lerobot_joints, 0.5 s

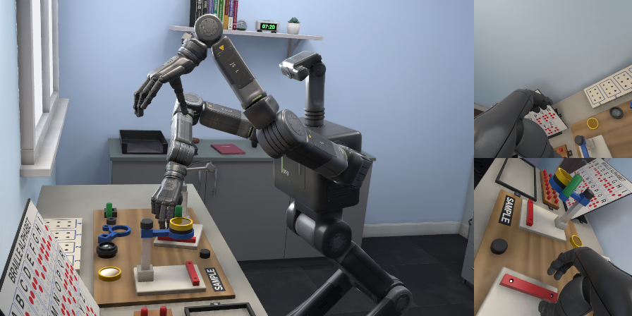R joints 111 24 -113 100 82 -37 31, 508 24 71, 1 2 -100, 62 79 2, 42, tips 15 18 125, 24 75 126, 6 75 125, -10 41 63, -22 40 57. L joints 118 18 -50 57 57 -109 27, 595 179 443, 0 0 -100, -100 0 0, 96, tips 15 12 123, 21 -106 124, 4 -106 125, -13 -107 122, -28 -104 102. Torso joints 225. Base. Camera 973 1408 669, -42 -87 -25, -91 41 7
{"right_j1.pos": 111.4, "right_j2.pos": 23.8, "right_j3.pos": -112.8, "right_j4.pos": 99.5, "right_j5.pos": 82.0, "right_j6.pos": -36.5, "right_j7.pos": 31.3, "right_grip.pos": 44, "right_thumb_x.pos": 15.1, "right_thumb_y.pos": 18.0, "right_thumb_z.pos": 124.5, "right_index_x.pos": 23.7, "right_index_y.pos": 75.2, "right_index_z.pos": 125.5, "right_middle_x.pos": 6.4, "right_middle_y.pos": 75.0, "right_middle_z.pos": 125.1, "right_ring_x.pos": -10.2, "right_ring_y.pos": 41.1, "right_ring_z.pos": 62.5, "right_little_x.pos": -21.7, "right_little_y.pos": 39.6, "right_little_z.pos": 57.3, "left_j1.pos": 117.7, "left_j2.pos": 18.3, "left_j3.pos": -49.8, "left_j4.pos": 56.7, "left_j5.pos": 56.6, "left_j6.pos": -109.0, "left_j7.pos": 27.3, "left_grip.pos": 100, "left_thumb_x.pos": 15.1, "left_thumb_y.pos": 12.0, "left_thumb_z.pos": 123.1, "left_index_x.pos": 21.1, "left_index_y.pos": -105.7, "left_index_z.pos": 124.2, "left_middle_x.pos": 4.0, "left_middle_y.pos": -106.2, "left_middle_z.pos": 125.3, "left_ring_x.pos": -12.5, "left_ring_y.pos": -106.9, "left_ring_z.pos": 121.5, "left_little_x.pos": -28.1, "left_little_y.pos": -104.4, "left_little_z.pos": 102.2, "t1.pos": 225.3, "forward.pos": 0.0, "left.pos": 0.0, "turn_left.pos": 0.0}

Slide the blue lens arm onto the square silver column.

{"right_j1.pos": 113.9, "right_j2.pos": 20.6, "right_j3.pos": -114.7, "right_j4.pos": 96.3, "right_j5.pos": 72.1, "right_j6.pos": -43.9, "right_j7.pos": 57.2, "right_grip.pos": 44, "right_thumb_x.pos": 15.2, "right_thumb_y.pos": 17.7, "right_thumb_z.pos": 124.5, "right_index_x.pos": 23.7, "right_index_y.pos": 75.9, "right_index_z.pos": 125.5, "right_middle_x.pos": 6.4, "right_middle_y.pos": 75.1, "right_middle_z.pos": 125.1, "right_ring_x.pos": -10.3, "right_ring_y.pos": 41.2, "right_ring_z.pos": 64.5, "right_little_x.pos": -21.4, "right_little_y.pos": 39.3, "right_little_z.pos": 58.5, "left_j1.pos": 117.7, "left_j2.pos": 18.3, "left_j3.pos": -49.8, "left_j4.pos": 56.7, "left_j5.pos": 56.6, "left_j6.pos": -109.0, "left_j7.pos": 27.3, "left_grip.pos": 100, "left_thumb_x.pos": 15.1, "left_thumb_y.pos": 12.0, "left_thumb_z.pos": 123.1, "left_index_x.pos": 21.1, "left_index_y.pos": -105.6, "left_index_z.pos": 124.2, "left_middle_x.pos": 4.0, "left_middle_y.pos": -106.2, "left_middle_z.pos": 125.3, "left_ring_x.pos": -12.5, "left_ring_y.pos": -106.9, "left_ring_z.pos": 121.5, "left_little_x.pos": -28.1, "left_little_y.pos": -104.4, "left_little_z.pos": 102.2, "t1.pos": 225.4, "forward.pos": -0.1, "left.pos": 0.1, "turn_left.pos": 0.0}
